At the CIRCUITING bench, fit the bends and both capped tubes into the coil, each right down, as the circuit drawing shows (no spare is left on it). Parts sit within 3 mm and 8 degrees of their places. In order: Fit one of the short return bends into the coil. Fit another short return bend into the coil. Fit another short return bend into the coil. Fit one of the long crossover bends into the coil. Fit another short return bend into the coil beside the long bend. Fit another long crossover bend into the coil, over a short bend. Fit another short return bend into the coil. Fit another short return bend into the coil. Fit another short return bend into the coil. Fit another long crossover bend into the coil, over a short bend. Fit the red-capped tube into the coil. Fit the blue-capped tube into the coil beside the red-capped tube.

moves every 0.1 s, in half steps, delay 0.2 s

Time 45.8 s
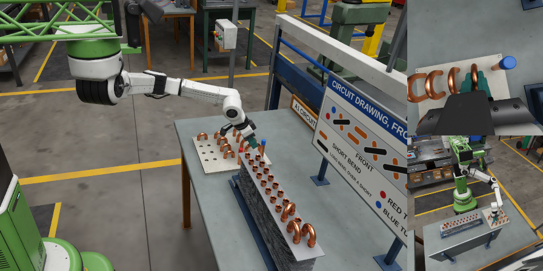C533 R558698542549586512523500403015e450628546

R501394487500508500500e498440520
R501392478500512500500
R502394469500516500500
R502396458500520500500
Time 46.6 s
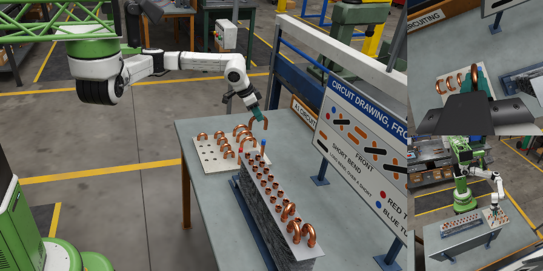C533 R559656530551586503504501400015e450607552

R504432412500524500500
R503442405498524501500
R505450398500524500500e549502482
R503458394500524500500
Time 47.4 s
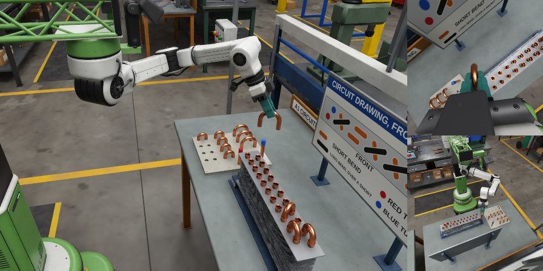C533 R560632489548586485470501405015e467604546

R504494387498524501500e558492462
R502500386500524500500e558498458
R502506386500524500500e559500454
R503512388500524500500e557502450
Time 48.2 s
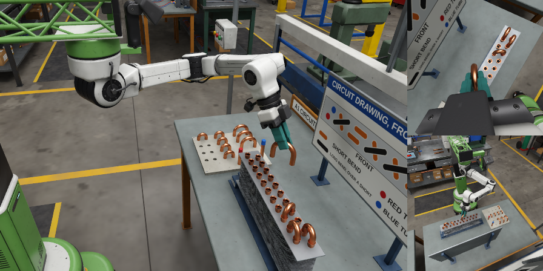C533 R562633441540586469438500421015e492602527

R504542401500516500500e542522435
R503548410500512500500e535520439
R501550430
R500546454
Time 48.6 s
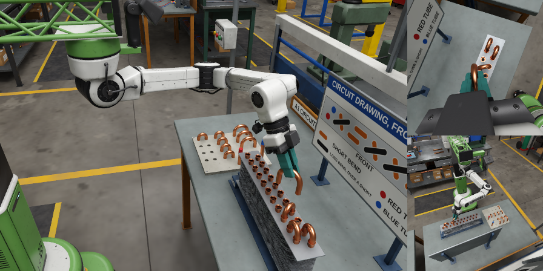C533 R563642419535587464428500430015e503606513

R501532478
R499522492
R500512500
R500506500
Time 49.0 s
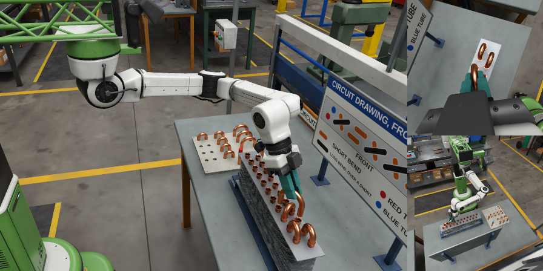C533 R563650410535587464427500431015e507610505

hold
hold
hold
R498508501498502501500
R499516503
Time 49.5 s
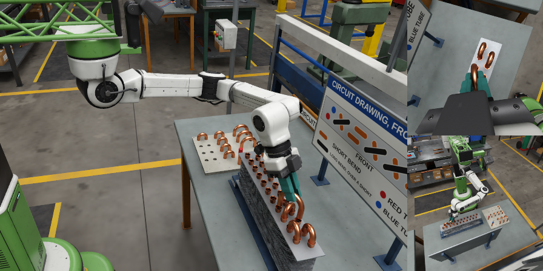C533 R563652410535587464427500431015e506611505

R499520503498500501500
R498518501
R498518501
R500518500
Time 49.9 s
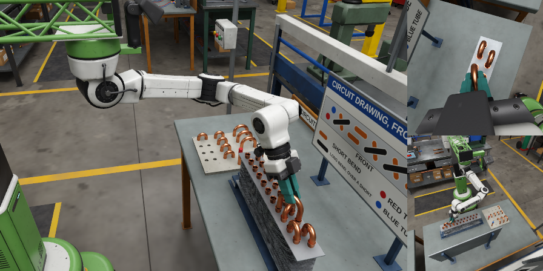C533 R563655410534586463427499432015e506614505

R500512500
hold
hold
R500508500500500500510
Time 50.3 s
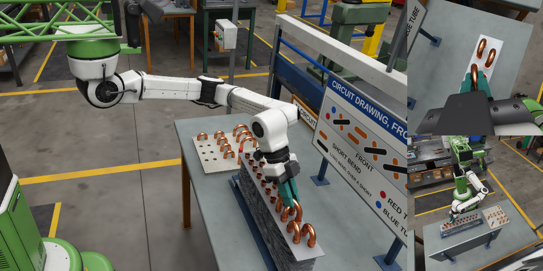C533 R563657410534586462427499432015e505616506

R500508500500500500507
hold
hold
hold
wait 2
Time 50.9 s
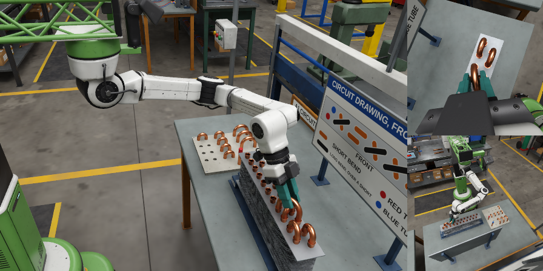C533 R563658410534586462427499432024e505616506

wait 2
R500480500
R500462500e507470501
R497454503e506468504
R492462512500500500507
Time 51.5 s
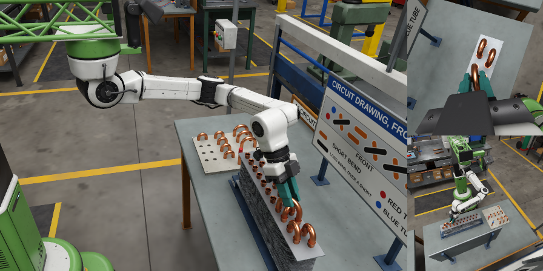C533 R563656410534586462427499432022e505616506

R482476540
R472488568500498500500
R462502590501492502500e448506576
R458512600501488502500e435512582
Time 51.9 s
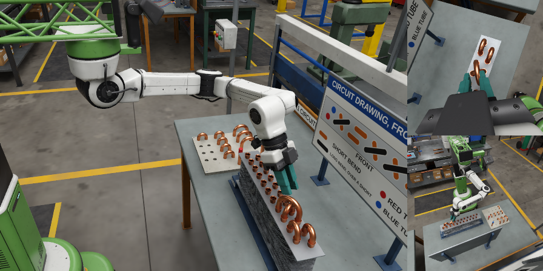C533 R560649416535586462427499432026e504611509

R456516606500484500500e424518582
R456518606500480500500e421516575
R457522605501478502500e417514570
R457524605501478502500e412516563
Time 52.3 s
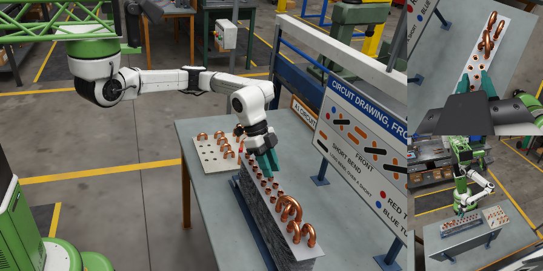C533 R551651438538586466434499425029e491614526

R457524605501478502500e406518559
R457526603501476502500e404516551
R459526602501476502500
R457526605501476502500
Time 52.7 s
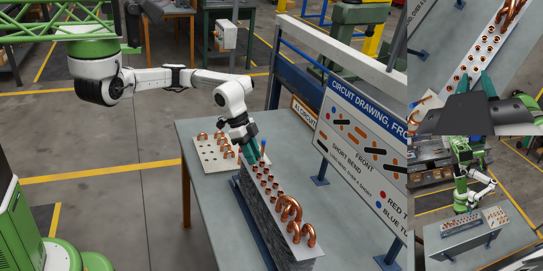C533 R542657461543586473448499415029e471618541

R457526605501476502500
R457528603501478502500e395510525
R459530602503478501500e397504519
R457530605503476501500
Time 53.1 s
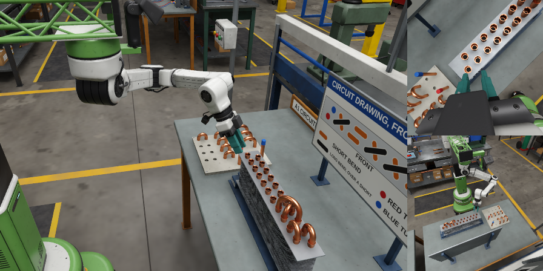C533 R533662483546587481464498407029e449622549

R457530605501476502500
R459530604500476500500
R459532602500476500500e410506492
R459534602501478502500
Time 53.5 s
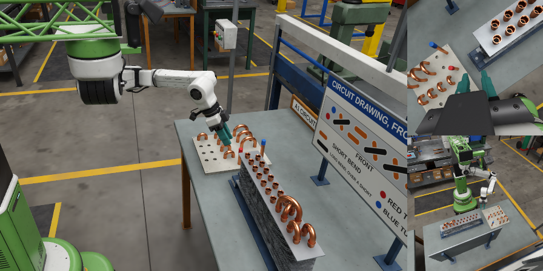C533 R524669505548587490481499402029e427624552

R457534603501478502500
R459534602501476502500
R459534602501476502500
R459536602502476499500e447506483
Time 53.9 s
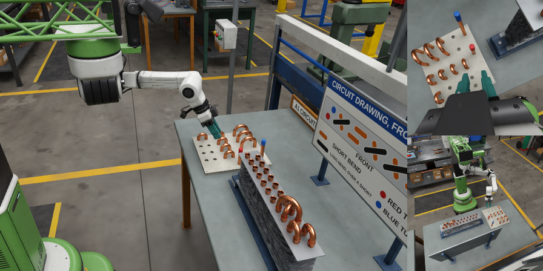C533 R515676527549587498497499400029e408626549

R459538602502478499500
R459540602501480502500
R461542599501482502500
R465544591500488500500
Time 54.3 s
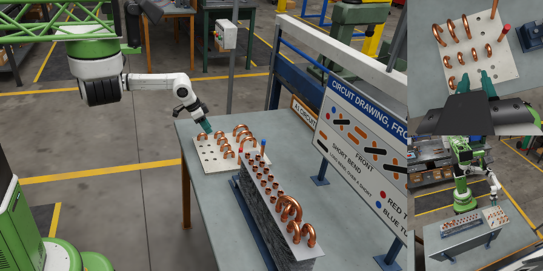C533 R506684549548587507514500401029e397628545

R473540574500494500500e490510491
R482536555502496499500e498506496
R492528532e503508497
R497520514
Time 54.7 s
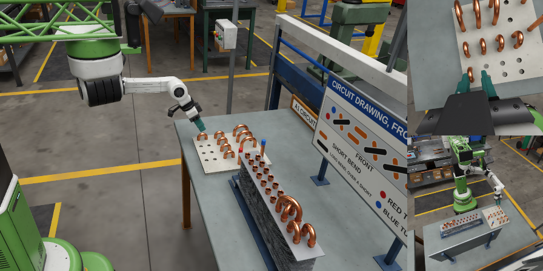C533 R500693567547588510522499402029e392631543

R500512504
R501506502
hold
R502500499
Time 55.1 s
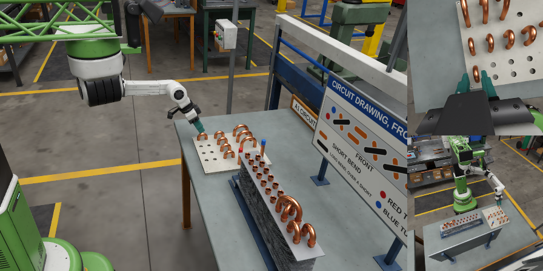C533 R499697570547587511522500403029e393633542

hold
hold
R503512501
R507526501498500501500
R509536501
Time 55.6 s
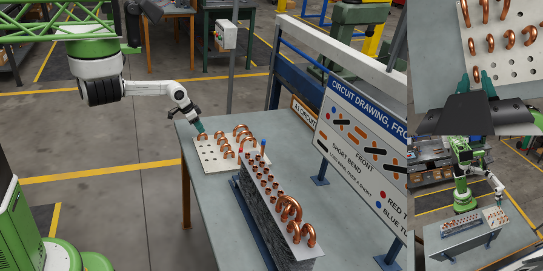C533 R499698571547587511523500403029e393633542

R511538500
R509530501501500502500
R504520500
R502510499
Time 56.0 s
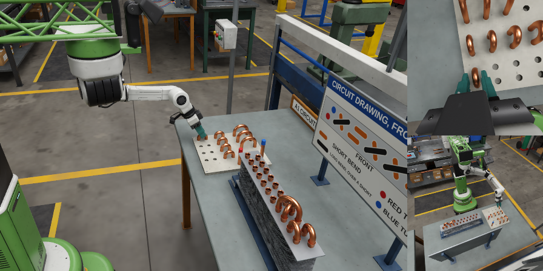C533 R501705571547588510522499403029e396637541

hold
hold
R500498500500500500471
hold
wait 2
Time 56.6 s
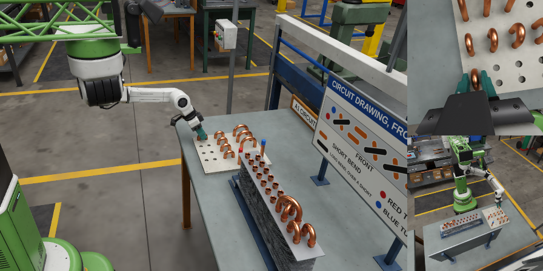C533 R502707571546588510522500403029e398638541

hold
hold
hold
hold
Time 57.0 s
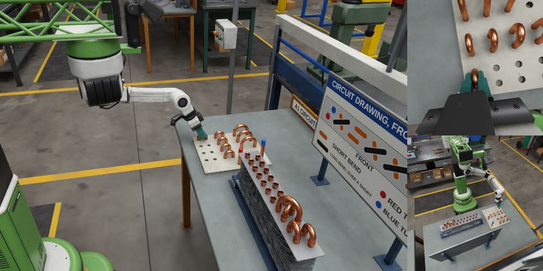C533 R502707571546588510522500403015e398638541

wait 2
R500480500
R501458497
R506434484e491466515
R514422466e494462518
R522420445500498500500e501464519
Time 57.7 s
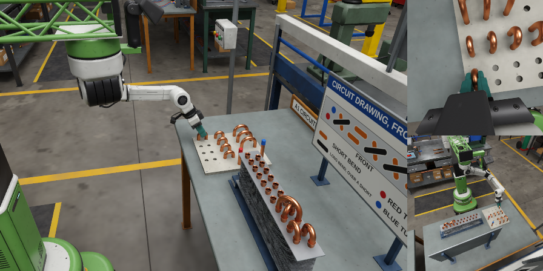C533 R502703571546588511522500403015e397636542

R529428429500494500500e510470518
R533438419500492500500e522478517
R536444415500490500500e533484516
R537450413498488501500e546490517
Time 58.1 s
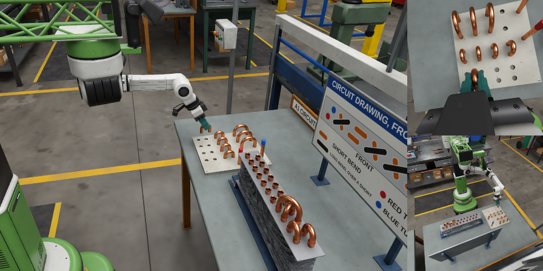C533 R506687560546588512524500403015e397628545

R536452411498488501500e557494517
R537456408500488500500e567498515
R539460407500488500500e580496514
R539462407500488500500e589498510
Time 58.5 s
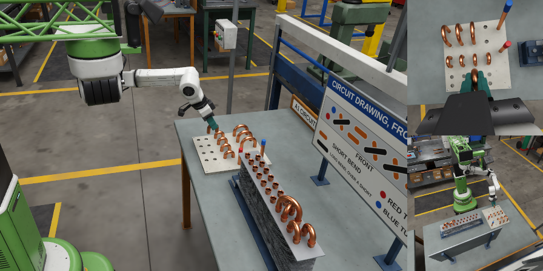C533 R514676541545588515532500405015e407626549

R539464407500488500500e598498506
R538466406500488500500e607498500
R537468404500488500500e614496493
R539468403500490500500e620496482
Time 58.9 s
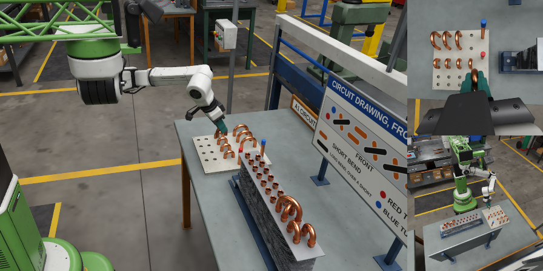C533 R522668522543588519541500409015e425625551

R540470405500488500500e625496471
R539474403500488500500e626488464
R539474403500488500500e628456463
R539474403500488500500e627424461
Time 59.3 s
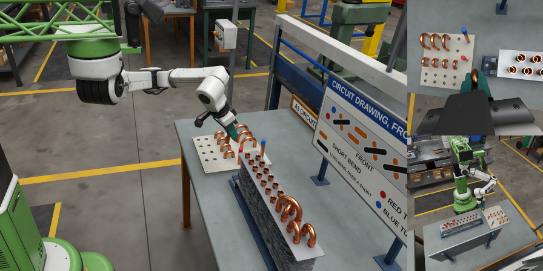C533 R530661501541588523549500413015e451625547

R539478403500490500500e624406450
R539480403500490500500e616410436
R539480401497488499500e604424423
R540482400497488499500e593438417
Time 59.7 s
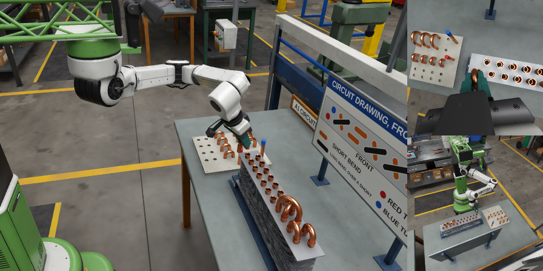C533 R539656480539588527556500417015e478611538

R541486402500488500500e587440407
R541490402500490500500e574462403
R539492401499490498500e563490402
R537500404500492500500e554504401
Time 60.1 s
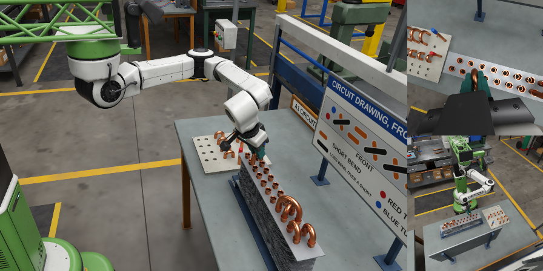C533 R547653459536588530563500422015e499596520

R537510408500496500500e543510408
R530518427499498498500e530514427
R519524448e518518449
R511524474e508518473
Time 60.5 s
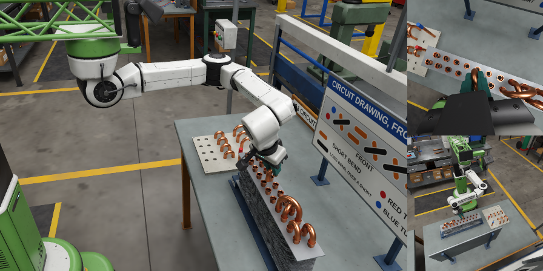C533 R556653438534588532568500426015e511595498

R504518490e502512490
R499512498e500506500
R500506500
hold
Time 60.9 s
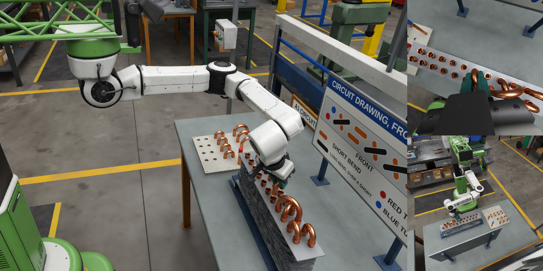C533 R559658431535588532568500427015e514598491

hold
R498500501
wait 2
R500508500
R497514499498498501500
R497518499
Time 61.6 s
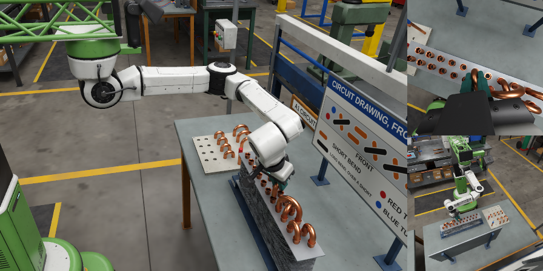C533 R559658431535588532568499427015e514599491

R500518500
R500518500
R500518500
R500512500
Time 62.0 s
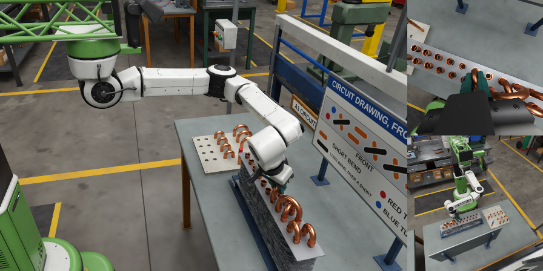C533 R559662431535588531569499427015e514601491

hold
hold
R500506500500500500510
R500506500500500500506
hold
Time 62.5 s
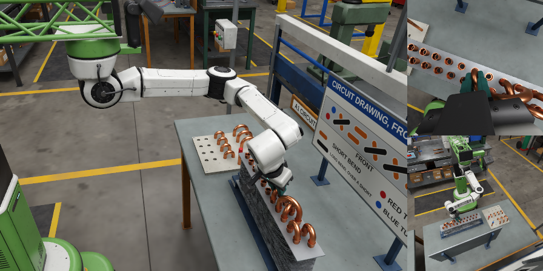C533 R559664431535588532569499427015e513603491

hold
hold
hold
hold
hold
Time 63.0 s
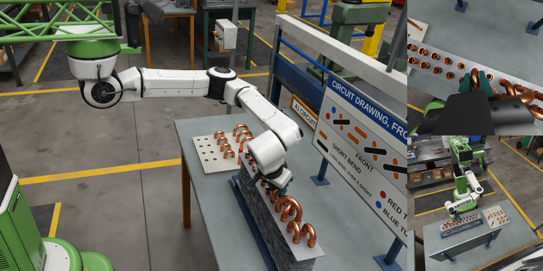C533 R559665431535588532569499427021e513603491

R500480500
R498462501e502472504
R498454505
R497460514500500500508
R496470541
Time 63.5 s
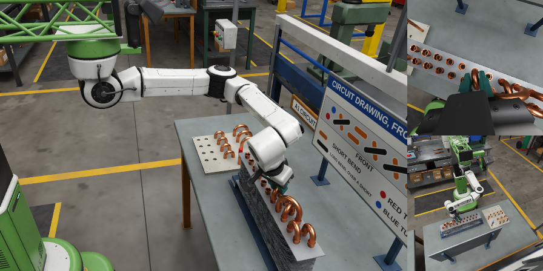C533 R559661431535588531569499427021e514600491

R495480570500502500500
R493494592500506500500e463490583
R491504602500510500500e452490596
R489508607502512499500e443496600
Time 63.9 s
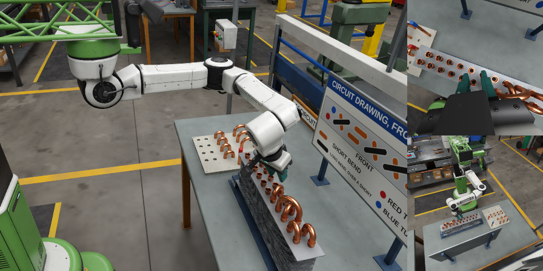C533 R558654440535588531568499427029e511597500

R491512606502514499500e437500596
R491516606500514500500e430502591
R492518605500514500500e425504584
R492518605502514499500e423500576
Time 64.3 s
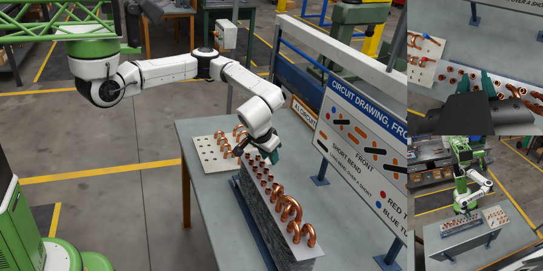C533 R556656462539588528561499421029e499596520

R492522603502516499500e416522573
R492524603500516500500e409546567
R493520603500514500500e405562558
R492526603502514499500e412550544
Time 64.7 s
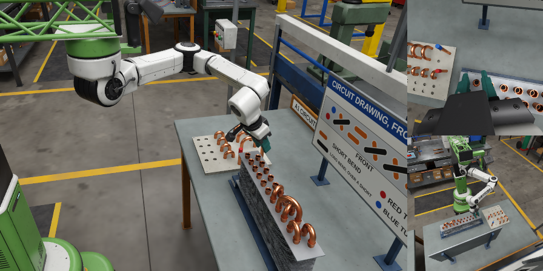C533 R554661484542588525552499415029e482598537

R492528603502514499500e418528537
R493528603502516499500e423512533
R495530602502516499500e428512526
R495534602502514499500e435512521
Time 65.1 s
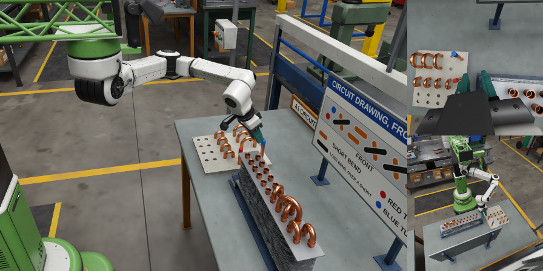C533 R553666507544587520543499410029e463607547

R495536600499514498500e441518514
R495538600499514498500e450518510
R496542597502514499500
R500546591502512499500
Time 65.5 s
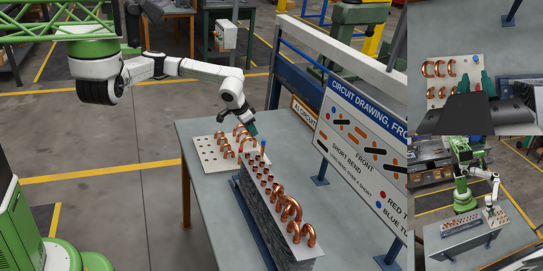C533 R552673528547587516532500405029e449610552

R501550584502510499500
R503550564
R503544542
R505532522e504514494
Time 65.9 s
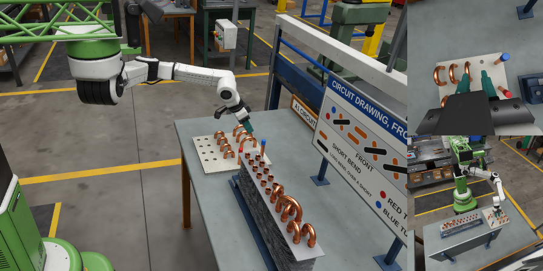C533 R552683548548587512524500403029e443616552

R504520509500500500500e509506496
R503512501
R502506499
R502502499
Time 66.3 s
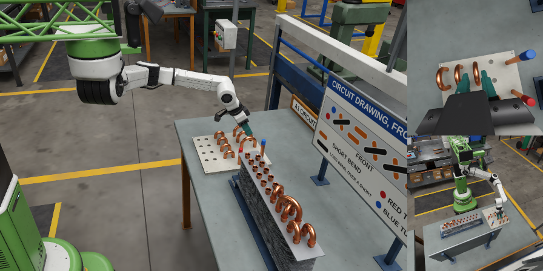C533 R552690555549587512523500403029e444620551

hold
hold
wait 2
R503512501
R507526501
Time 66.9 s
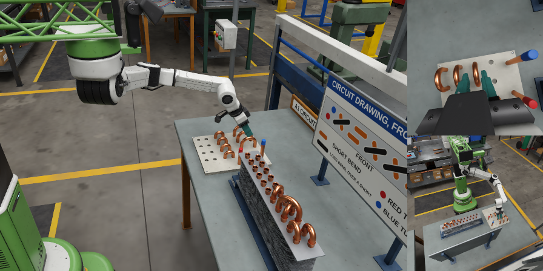C533 R553691554549587512523500403029e444621551

R509536501
R510536502
R507530501
R504518500499502498500
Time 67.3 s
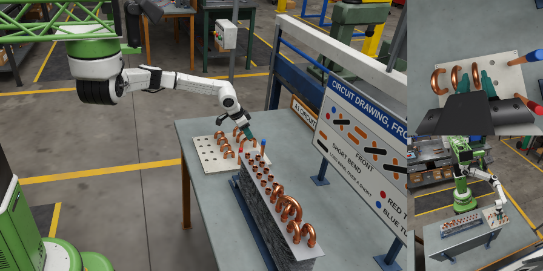C533 R554696555548587512523500403029e446624549

R502508499
hold
hold
R500500500500500500471
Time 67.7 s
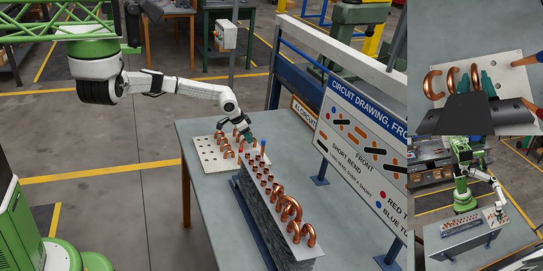C533 R555701555549586511522500402029e447627548

hold
hold
hold
hold
hold
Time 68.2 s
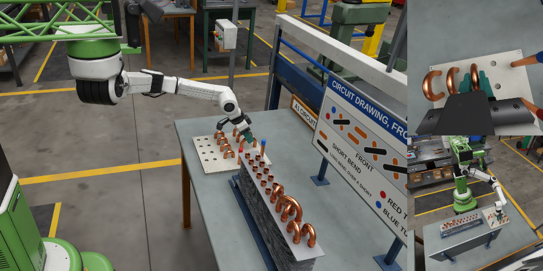C533 R555701555549586511522500402017e447627548

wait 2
R500478500
R499454498e495468513
R500426489e493452518
R501410476501504502500e494448518
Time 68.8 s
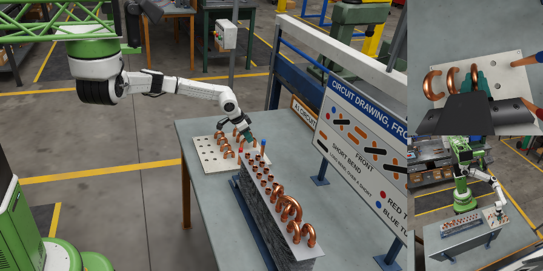C533 R555700555549586511522500402015e447626548

R502404458500510500500e498448516
R503406440500514500500e499450513
R503416425500520500500e504456509
R504422416500526500500e507462506
